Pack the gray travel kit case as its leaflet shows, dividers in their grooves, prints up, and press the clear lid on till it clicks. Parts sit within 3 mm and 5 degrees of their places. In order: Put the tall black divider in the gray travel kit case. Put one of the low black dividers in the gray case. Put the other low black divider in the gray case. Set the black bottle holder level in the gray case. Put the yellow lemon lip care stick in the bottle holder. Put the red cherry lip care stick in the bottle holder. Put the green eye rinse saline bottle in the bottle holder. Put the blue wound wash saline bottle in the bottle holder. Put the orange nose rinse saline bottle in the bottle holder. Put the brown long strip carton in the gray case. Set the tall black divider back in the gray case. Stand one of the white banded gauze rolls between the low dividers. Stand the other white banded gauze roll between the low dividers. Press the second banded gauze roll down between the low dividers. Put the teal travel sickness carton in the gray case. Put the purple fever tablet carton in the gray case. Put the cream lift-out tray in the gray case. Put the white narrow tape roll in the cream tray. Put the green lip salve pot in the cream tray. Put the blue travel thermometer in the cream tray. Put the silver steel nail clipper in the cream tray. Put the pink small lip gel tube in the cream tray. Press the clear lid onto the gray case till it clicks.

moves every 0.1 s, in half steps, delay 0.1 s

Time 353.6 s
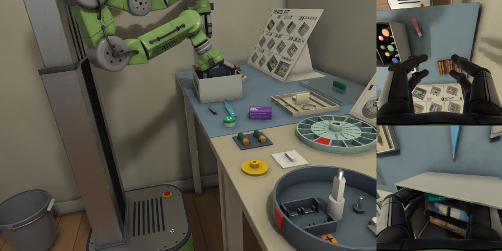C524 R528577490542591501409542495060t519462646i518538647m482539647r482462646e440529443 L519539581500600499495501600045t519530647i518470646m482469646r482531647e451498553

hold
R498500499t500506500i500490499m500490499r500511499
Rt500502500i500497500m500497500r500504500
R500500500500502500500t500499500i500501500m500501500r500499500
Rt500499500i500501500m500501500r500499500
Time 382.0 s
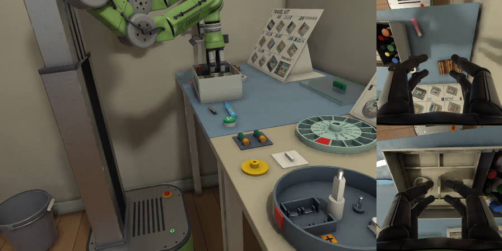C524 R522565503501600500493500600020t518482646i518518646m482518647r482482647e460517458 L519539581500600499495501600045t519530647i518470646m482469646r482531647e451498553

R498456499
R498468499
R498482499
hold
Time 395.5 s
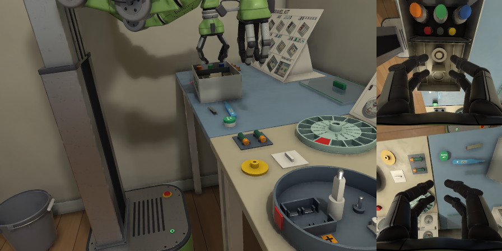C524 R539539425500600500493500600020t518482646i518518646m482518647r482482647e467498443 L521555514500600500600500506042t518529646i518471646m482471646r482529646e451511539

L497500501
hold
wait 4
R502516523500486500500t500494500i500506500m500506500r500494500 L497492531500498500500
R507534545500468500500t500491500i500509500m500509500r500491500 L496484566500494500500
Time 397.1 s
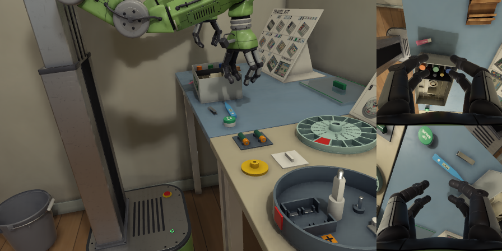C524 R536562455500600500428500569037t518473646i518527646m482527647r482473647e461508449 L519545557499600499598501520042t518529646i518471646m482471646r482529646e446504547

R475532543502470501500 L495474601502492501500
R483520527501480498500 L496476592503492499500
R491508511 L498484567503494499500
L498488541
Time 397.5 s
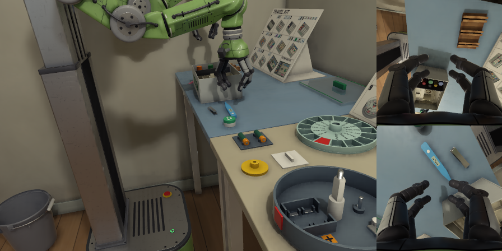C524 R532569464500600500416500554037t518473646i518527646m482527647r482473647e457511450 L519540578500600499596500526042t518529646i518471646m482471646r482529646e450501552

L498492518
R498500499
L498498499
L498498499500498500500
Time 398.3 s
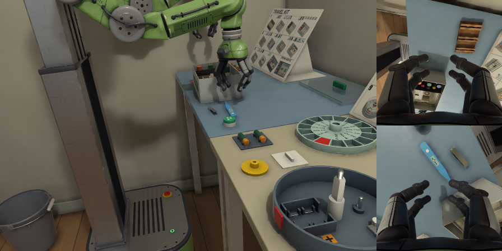C524 R532569464500600500416500554037t518473646i518527646m482527647r482473647e456511450 L519539582499600500596501527042t518529646i518471646m482471646r482529646e451500553

B491479500
B485465500
B480455500
B478450500
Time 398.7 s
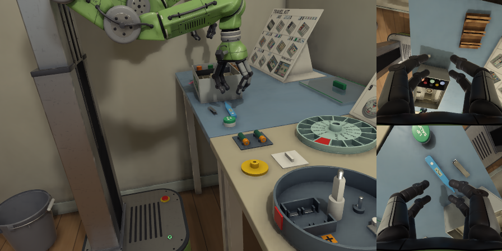C524 R529569454500600499416500554037t518473646i518527646m482527647r482473647e453511441 L516540572499600499596501527042t518529646i518471646m482471646r482529646e449500544

B478450499
B480456499
B485468500
B492481500
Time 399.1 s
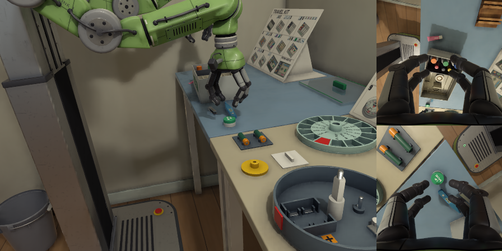C524 R522569430500600501416500554037t518473646i518527646m482527647r482473647e447511419 L509538547500600501596500527042t518529646i518471646m482471646r482529646e443500523

hold
hold
hold
hold
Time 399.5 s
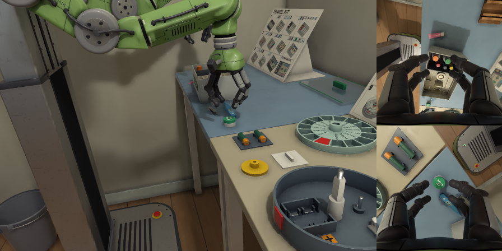C524 R522569429500600500416500554037t518473646i518527646m482527647r482473647e446511414 L509539546499600500596501527042t518529646i518471646m482471646r482529646e442500518

hold
hold
hold
hold
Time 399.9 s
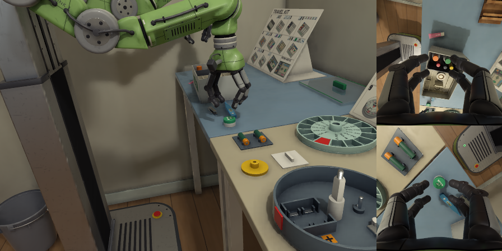C524 R521569428500600500416500554037t518473646i518527646m482527647r482473647e446511414 L508539545500600500596500527042t518529646i518471646m482471646r482529646e441500518

hold
hold
hold
hold
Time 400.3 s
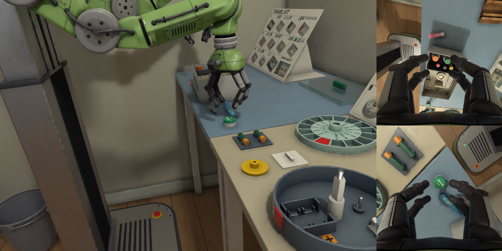C524 R522569428500600500416500554037t518473646i518527646m482527647r482473647e446511414 L509539546499600500596501527042t518529646i518471646m482471646r482529646e441500518

hold
hold
hold
hold
R499522502
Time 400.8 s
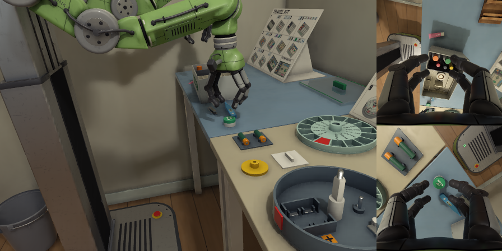C524 R522569428500600500416500554037t518473646i518527646m482527647r482473647e446511414 L509539546499600500596501527042t518529646i518471646m482471646r482529646e441500518

R499544502
R499550502500498500500
R499546502
R499538502
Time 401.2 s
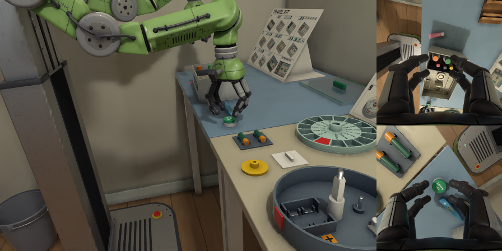C524 R522576429500600500416500554038t518473646i518527646m482527647r482473647e446514414 L509539546499600500596501527042t518529646i518471646m482471646r482529646e441500518

R497528501
R497516501
hold
hold
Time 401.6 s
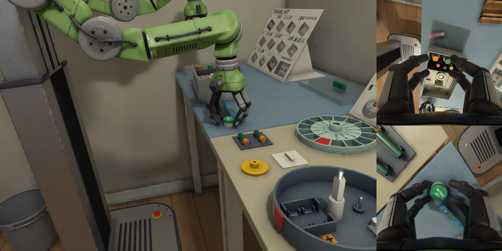C524 R522583429500600500415500553038t518473646i518527646m482527647r482473647e446516414 L509539546499600500596501527042t518529646i518471646m482471646r482529646e441500518

R498498499
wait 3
R499500497
hold
hold
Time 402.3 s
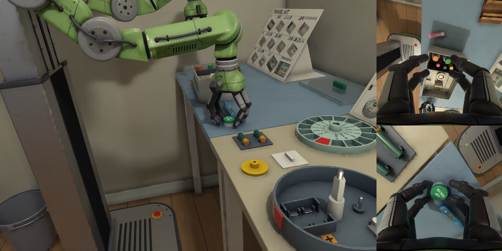C524 R522583429500600500415500553038t518473646i518527646m482527647r482473647e446516414 L509539546499600500596501527042t518529646i518471646m482471646r482529646e441500518

hold
Rt500504500i500495500m500495500r500505500
hold
Rt500504500i500495500m500495500r500505500
Rt500504500i500495500m500495500r500505500
Rt500504500i500495500m500495500r500505500
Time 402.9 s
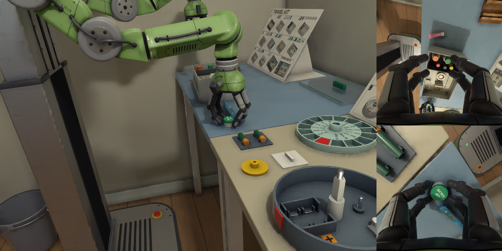C524 R522583429500600500415500553028t518478646i518522646m482522647r482478647e446516414 L509539546499600500596501527042t518529646i518471646m482471646r482529646e441500518

Rt500504500i500495500m500495500r500505500
Rt500504500i500495500m500495500r500505500
Rt500504500i500495500m500495500r500505500
Rt500504500i500495500m500495500r500501500
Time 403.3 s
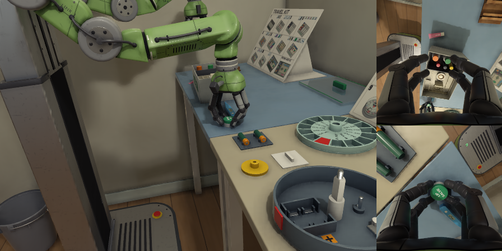C524 R522583429500600500415500553018t518483646i518517647m482517647r482483647e446516414 L509539546499600500596501527042t518529646i518471646m482471646r482529646e441500518

Rt500501500i500498499m500497499r500503499
Rt500504498i500493497m500493497r500508497
Rt500507497i500488495m500488495r500514495
hold
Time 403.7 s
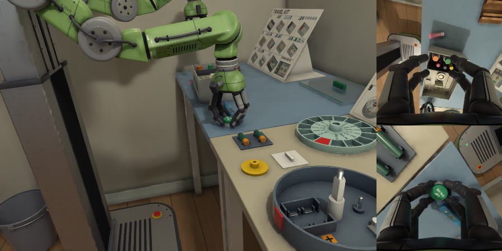C524 R522583429500600500415500553015t518484646i518515646m482515647r482484647e446516414 L509539546499600500596501527042t518529646i518471646m482471646r482529646e441500518

hold
R498470503500498500500t500507497r500512495
R498438511500494500500
R500416519500488500500i500488495m500488495r500513494
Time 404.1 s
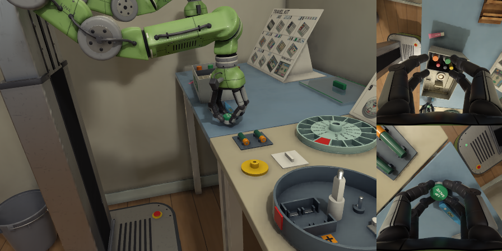C524 R522579429500600500415500552014t519485646i518515646m482514646r482485646e446515414 L509539546499600500596501527042t518529646i518471646m482471646r482529646e441500518

R500404531500484500500r500513495
R498412551500482500500
R498430574500478500500
R501458593499476502500
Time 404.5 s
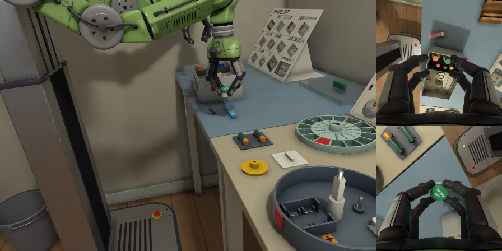C524 R522561438501600500409501542013t519485646i518514646m482514646r482485646e448509415 L509539546499600500596501527042t518529646i518471646m482471646r482529646e441500518

R500482604501476503500
R500494609502478501500
R501498607503478499500
R499498606503476499500
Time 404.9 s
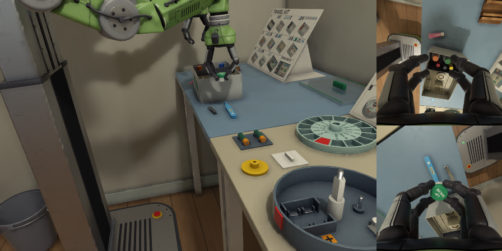C524 R522557461500600499403500525013t519485646i518514646m482514646r482485646e455507422 L509539546499600500596501527042t518529646i518471646m482471646r482529646e441500518

R498498608503476499500
R500498609503474499500e536482556
R501502600501472498500
R499520573503476499500
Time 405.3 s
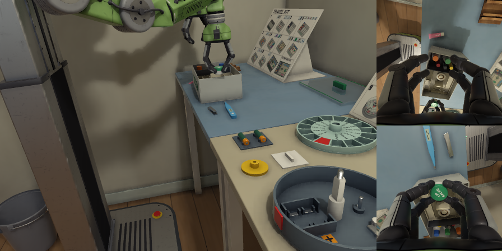C524 R522557484500600499400500506013t519485646i518514646m482514646r482485646e463504434 L509539546499600500596501527042t518529646i518471646m482471646r482529646e441500518

R500540540503482499500
R499544516503490499500
R499538502
R498522496
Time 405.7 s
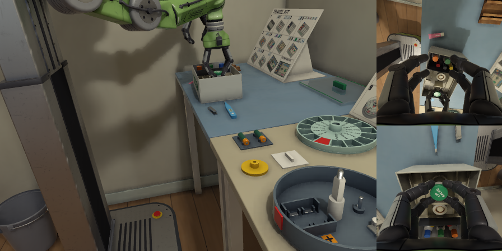C524 R522565493499600499400499495013t519485646i518514646m482514646r482485646e466504440 L509539546499600500596501527042t518529646i518471646m482471646r482529646e441500518

hold
R499500497
hold
hold
hold
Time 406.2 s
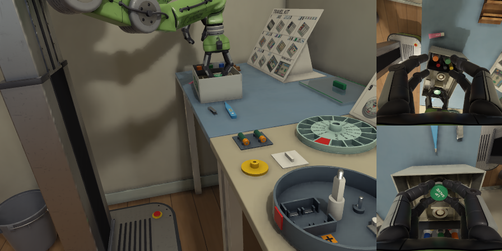C524 R522567493500600500400500495013t519485646i518514646m482514646r482485646e466506440 L509539546499600500596501527042t518529646i518471646m482471646r482529646e441500518

hold
R498500496501498498500
R499504494
R498508496
R499512497
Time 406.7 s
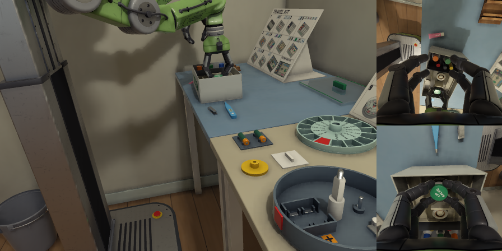C524 R522568492500600500400500494013t519485646i518514646m482514646r482485646e465506439 L509539546499600500596501527042t518529646i518471646m482471646r482529646e441500518

R498512499
R499510497
R499506497
hold
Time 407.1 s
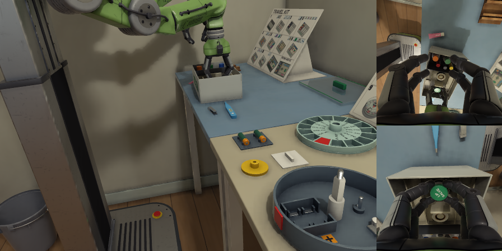C524 R523570492500600500400500494013t519485646i518514646m482514646r482485646e465507439 L509539546499600500596501527042t518529646i518471646m482471646r482529646e441500518

R497502498
hold
Rt500505498i501491497m501492497r501510497
Rt500502499i500497499m500497499r500503499
Rt500499500i500501500m500501500r500499500
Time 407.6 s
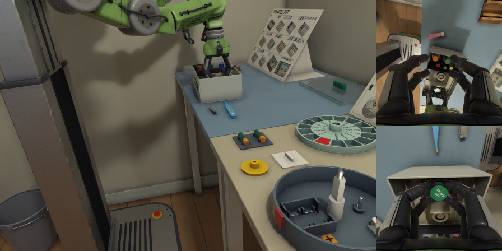C524 R523570492501600500400501494014t519484646i518514646m482514646r482485646e465507439 L509539546499600500596501527042t518529646i518471646m482471646r482529646e441500518

Rt500499500i500501500m500501500r500499500
Rt500498500i500502500m500502500r500498500
Rt500498500i500503500m500503500r500498500
Rt500495500i500507500m500507500r500495500
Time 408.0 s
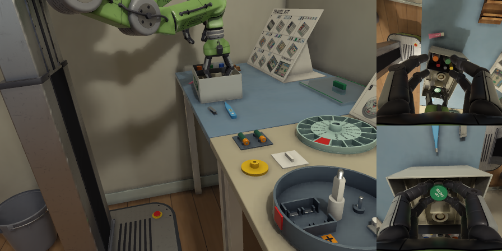C524 R522570492501600500400501494017t519482646i518516646m482515646r482482647e465507439 L509539546499600500596501527042t518529646i518471646m482471646r482529646e441500518

Rt500495501i500508501m500509501r500494500
Ri500509501m500509501r500496500
Ri500507501m500507501
Rm500501500
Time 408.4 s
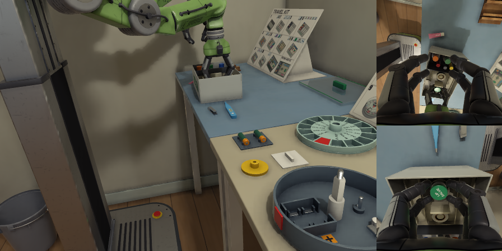C524 R522571492500600500400500494030t519477647i518523646m482524646r482477647e465507439 L509539546499600500596501527042t518529646i518471646m482471646r482529646e441500518

R499498497500500500500i500500501m500499500
Ri500498500m500498500
hold
R498496499i500498500
R498484499
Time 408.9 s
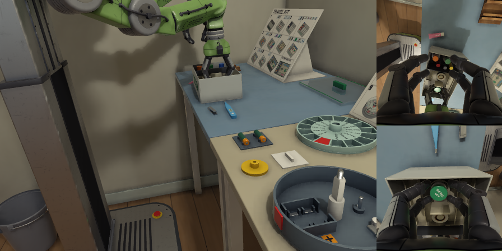C524 R522571492500600500400500494031t519477647i518524647m482524646r482477647e465507439 L509539546499600500596501527042t518529646i518471646m482471646r482529646e441500518

R498468499
R498448499
R498434499
R499442497
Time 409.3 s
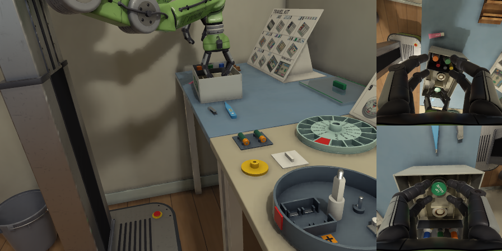C524 R522564492500600500400500494030t519477647i518523647m482523646r482477647e465505439 L509539546499600500596501527042t518529646i518471646m482471646r482529646e441500518

R498460496
R497478498
R498492499
hold
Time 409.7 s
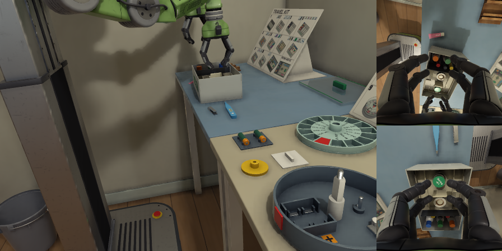C524 R522555492500600500400500494030t519477647i518523647m482523646r482477647e466502440 L509539546499600500596501527042t518529646i518471646m482471646r482529646e441500518

hold
hold
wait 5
R500494467 L503498466500504500500t500496500i500504500m500504500r500495500
R502488433 L508498434500508500500
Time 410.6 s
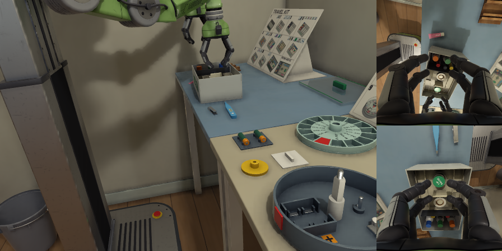C524 R522555492500600500400500494030t519477647i518523647m482523646r482477647e466501440 L509539546499600500596501527042t518529646i518471646m482471646r482529646e441500518

R503484405 L512498410500508500500t500496500i500504500m500504500
R504482393 L513498397498506499500t500497499i500505499m500505499r500495499
R503484391 L514498395498504499500t500489497i500516495m500516495r500484495
R505484392 L515500398500504500500t500498500i500503500m500503500r500497500
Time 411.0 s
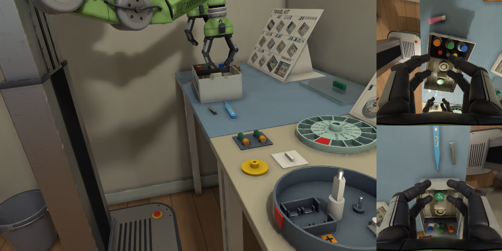C524 R523552474501600501400501494030t519477647i518523647m482523646r482477647e461503430 L512539528500600500598500522033t518524646i518475646m482476646r482524646e440499513

R506484393 L515500398498504499500t500503502i500497502m500496502r500504502
R506482393 L515500398498504499500t500506502i500492503r500508503
R505482392 L515498398498504499500
R503482391 L516498396498504499500
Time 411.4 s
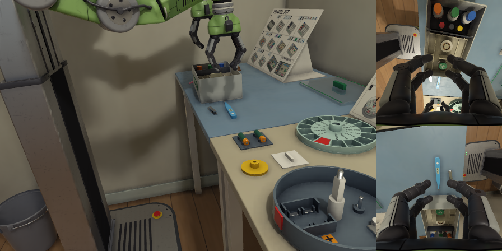C524 R525549451501600501400501494030t519477647i518523647m482523646r482477647e455502420 L515539506500600500598500519029t518523647i518478646m482478646r482522647e441498509

R504484389 L515498398497504501500
R506484390e494496480 L515500398497504501500
R505482392e500498481 L515500398498504499500
R505482392e506498483 L515498398
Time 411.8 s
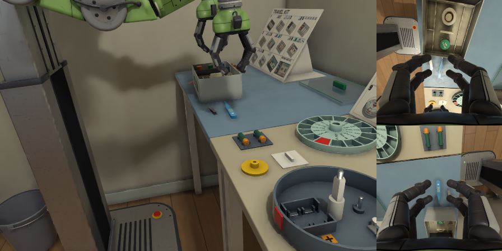C524 R526545430500600501400501494030t519477647i518523647m482523646r482477647e452500415 L518539487499600500599501517032t518524647i518476647m482476647r482523647e447496503

R505482392e512492481 L515498398497504498500
R504482393e517494480 L515500398
R505482399e520496480 L516504399498504499500e520496475
R505484411 L516514404498504499500
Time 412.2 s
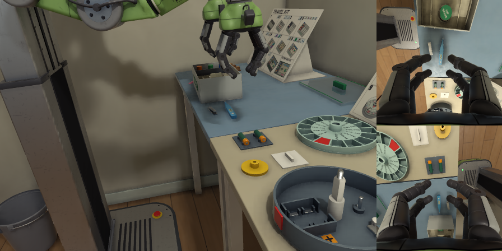C524 R528541404500600501400500494030t519477647i518523647m482523646r482477647e453499410 L523539461500600500599500514032t518524647i518476647m482476647r482523647e455494494

R503488436 L514538414498504499500
R499492461 L511562431498504499500
R498496485 L506584454497504498500
L503594473497504498500
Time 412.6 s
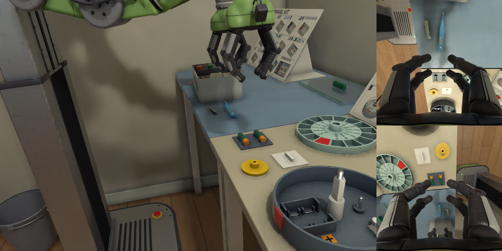C524 R529539389500600501400500494030t519477647i518523647m482523646r482477647e456497407 L526548442499600500599501511032t518524647i518476647m482476647r482523647e462494484

R496498502 L502590485497504498500
L502578489498504496500
L502556494
L499534497
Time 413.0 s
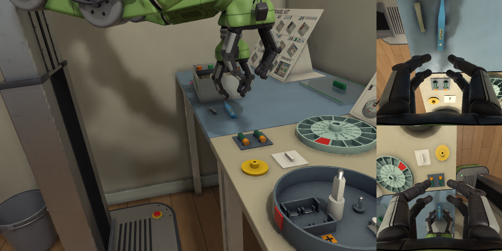C524 R529539389500600500400500494030t519477647i518523647m482523646r482477647e456497407 L527567437499600499600501508032t518524647i518476647m482476647r482523647e464501481

L500514500
hold
R498498503 L498500503
hold
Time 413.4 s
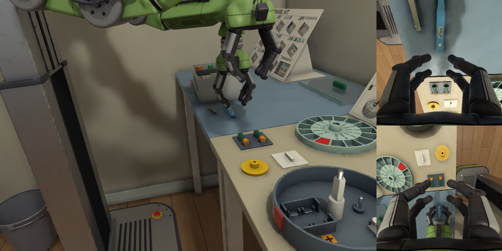C524 R529539388500600500400500494030t519477647i518523647m482523646r482477647e456497407 L527571436500600499600500507032t518524647i518476647m482476647r482523647e464502481

hold
hold
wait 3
R497498505
hold
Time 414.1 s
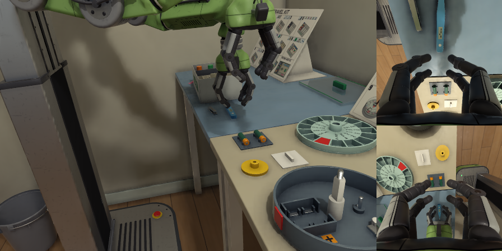C524 R529539388500600500400500494030t519477647i518523647m482523646r482477647e456497407 L527571436500600499600500507032t518524647i518476647m482476647r482523647e464503481

hold
hold
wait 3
L498518503
L500538504
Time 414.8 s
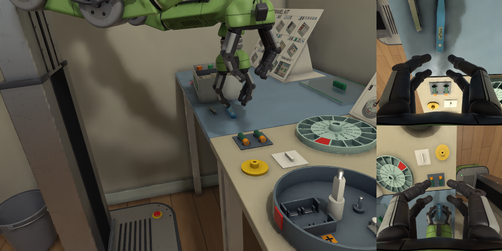C524 R529539389500600500400500494030t519477647i518523647m482523646r482477647e456497407 L527572436501600498600500507032t518524647i518476647m482476647r482523647e464502481

L498546506499500502500
L501542506
L500536504
L498524503
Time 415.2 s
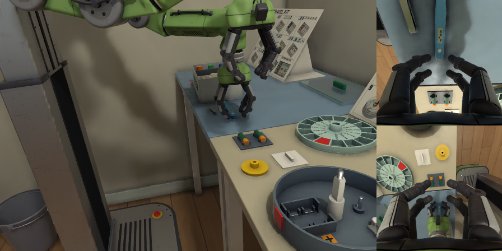C524 R529539389500600500400500494030t519477647i518523647m482523646r482477647e456497407 L528582437499600498600501507032t518524647i518476647m482476647r482523647e465505481

L496512502
hold
hold
hold
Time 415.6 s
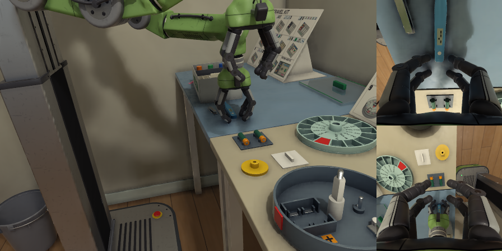C524 R529539389500600500400500494030t519477647i518523647m482523646r482477647e456497407 L527584437500600498600501507032t518524647i518476647m482476647r482523647e465505481

Lt500497500i500503500m500503500r500497500
Lt500495500i500505500m500505500r500494500
Lt500495500m500505500
Lt500495500i500505500m500505500r500494500
Lt500495500i500505500m500505500r500494500
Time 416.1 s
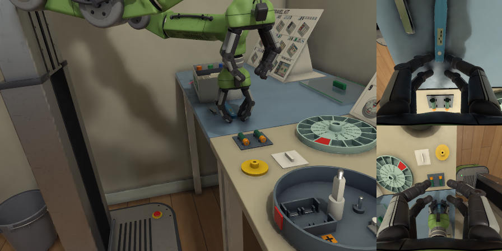C524 R529539389500600500400500494030t519477647i518523647m482523646r482477647e456497407 L527584437500600498600501507024t518520647i518480647m482480647r482519647e465505481

Lt500495500i500505500m500505500r500494500
Lt500495500i500505500m500506500r500494500
Lt501500500i500501500m500506500r500494500
Lt500501500m500506500r500494500
